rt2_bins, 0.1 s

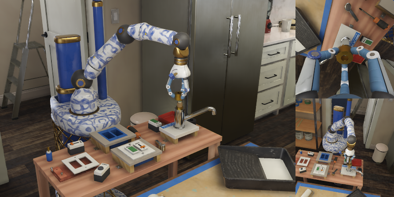R 482 329 226, -1 0 -100, -100 -6 1, 33, tips 0 -25 145, 22 12 146, -21 12 145. Base. Camera 1725 -484 787, -83 43 -36, 46 89 -1

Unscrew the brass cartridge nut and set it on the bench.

0 140 118 115 128 128 104 222 128 128 128 128 128 128 128 128 128 128 128 128
